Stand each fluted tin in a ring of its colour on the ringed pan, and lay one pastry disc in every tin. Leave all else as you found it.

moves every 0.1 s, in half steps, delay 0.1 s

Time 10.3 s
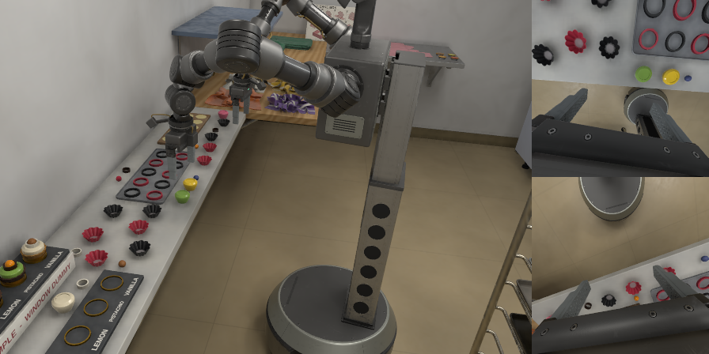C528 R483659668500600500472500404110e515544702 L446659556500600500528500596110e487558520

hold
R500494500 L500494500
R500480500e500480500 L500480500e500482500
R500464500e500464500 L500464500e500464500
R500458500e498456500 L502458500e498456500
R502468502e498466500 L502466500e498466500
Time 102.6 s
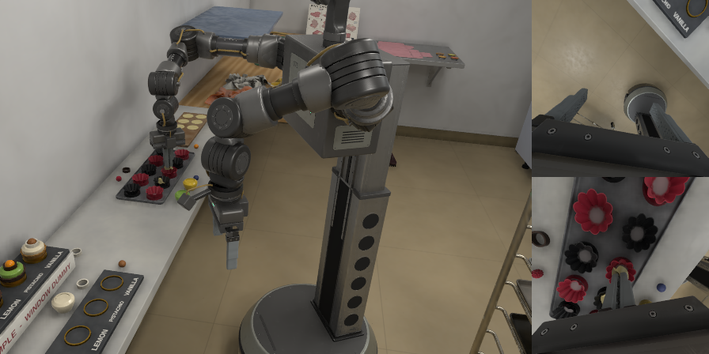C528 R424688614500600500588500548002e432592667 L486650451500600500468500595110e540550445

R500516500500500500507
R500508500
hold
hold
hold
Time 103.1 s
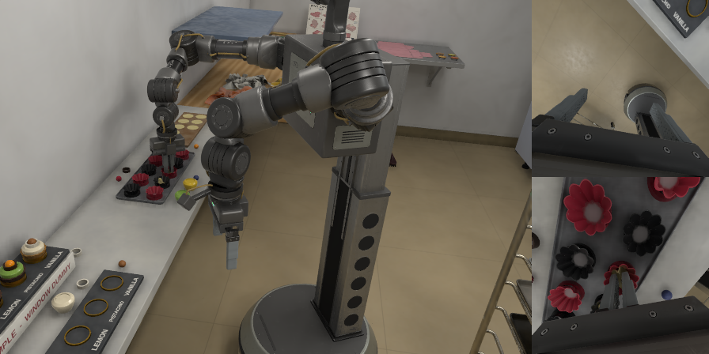C528 R424692614500600500588500548008e432595667 L486651451500600500468500595110e540550445

hold
hold
R500474504
R502452514
R503448548
R506464585500500500510
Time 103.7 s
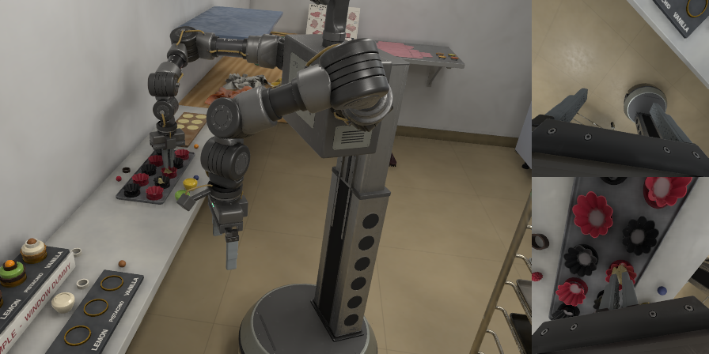C528 R424686615500600500588500548008e432592669 L486651451500600500468500595110e540550445

R505480609
R505492614
R506498616e546492602
R505500614e551492598
R505500614e556496591
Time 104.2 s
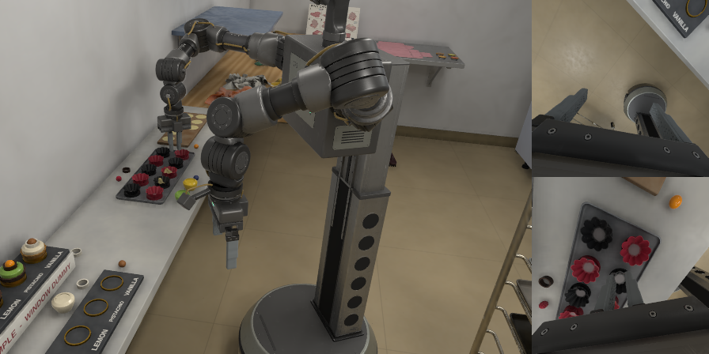C528 R425683643500600500588500548018e441589693 L486651451500600500468500595110e540550445

R506500612
R506500612
R505500614
R505500614
R505500614
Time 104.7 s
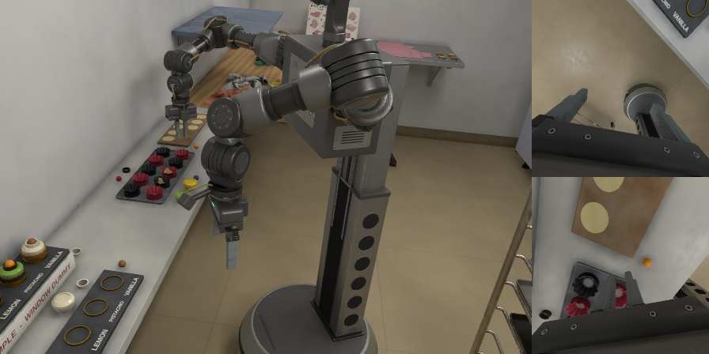C528 R426683672500600500588500548018e457589715 L486650451500600500468500595110e540550445

R506498612
R505500614
R504500613
R505502614
R505504609
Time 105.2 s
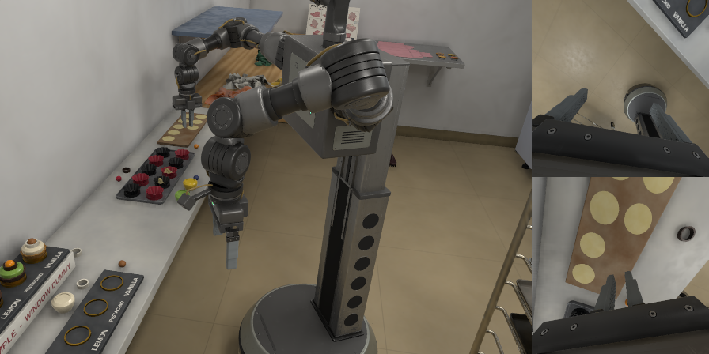C528 R428683700500600500588500548018e474591729 L486651451500600500468500595110e540550445

R504508602
R503510581
R503510559
R502506532
hold
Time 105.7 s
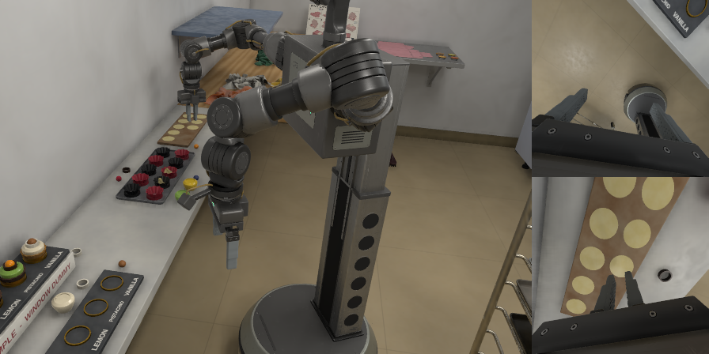C528 R429685721500600499588500548018e483593734 L486650451500600500468500595110e540550445

hold
hold
hold
R500518500
R501536498
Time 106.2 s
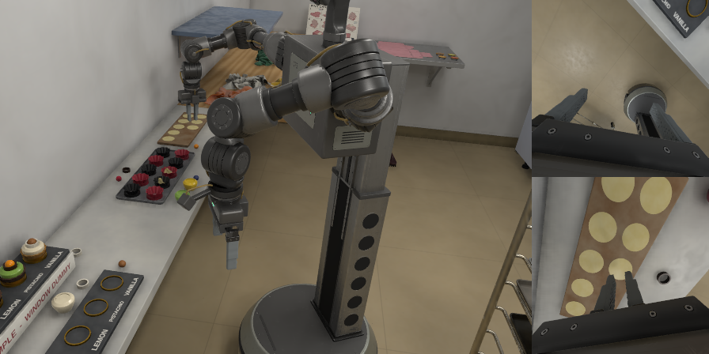C528 R429685722500600500588500548018e483593734 L486651451500600500468500595110e540550445

R501540498
R498530499
R500520500
R500514500499500502482
R502508501e497494501
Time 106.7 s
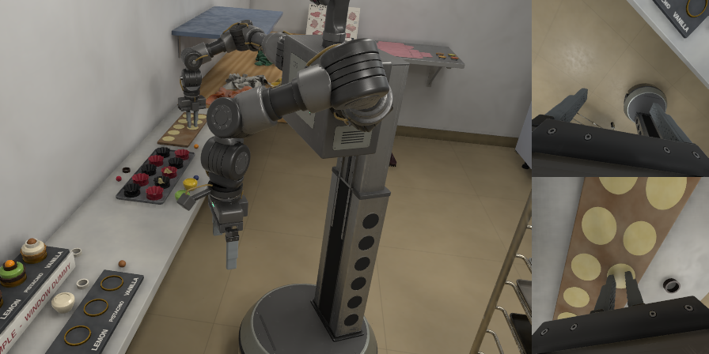C528 R429693722500600500588500548018e481594733 L486651451500600500468500595110e540550445

R500504500
hold
hold
hold
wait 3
R500478496500500500507
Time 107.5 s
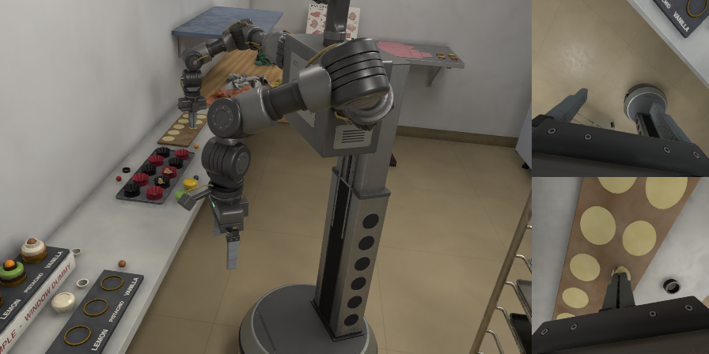C528 R429693722500600500588500548002e481593733 L486651451500600500468500595110e540550445

R500452487
R498442453
R499450415
R497468390
R495486382
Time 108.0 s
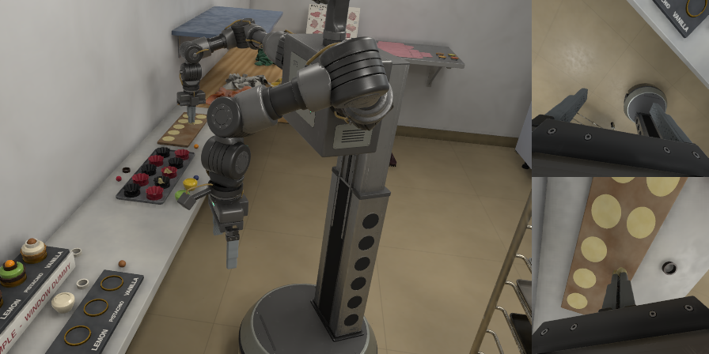C528 R429684713499600500588501548002e481592733 L486650451500600500468500595110e540550445

R495498380e437486461 Le502500501
R495500380
R497498381
R500500380
R498500379
